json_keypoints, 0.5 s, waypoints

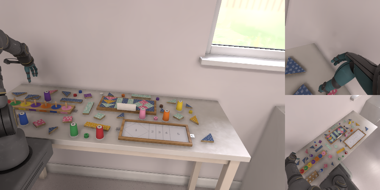R 572 186 101, 0 0 -100, 98 18 0, 70, tips 13 -2 105, 20 81 106, 5 81 105. Base. Camera -437 -468 567, 89 1 -46, 5 -100 7
{"arm": {"points": [571.9, 185.5, 220.7, 527.7, 177.9, 100.5, 616.7, 193.8, 100.8], "thumb": [12.7, -2.1, 104.6], "index": [19.9, 80.8, 105.6], "middle": [5.2, 81.0, 105.3]}, "base": [0.0, 0.0, 0.000]}

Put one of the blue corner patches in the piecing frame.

{"arm": {"points": [548.4, 178.5, 220.6, 508.2, 198.3, 100.4, 589.7, 159.4, 100.7], "thumb": [12.8, -2.0, 104.6], "index": [19.9, 81.1, 105.6], "middle": [5.2, 81.2, 105.3]}, "base": [0.0, -0.1, 0.000]}
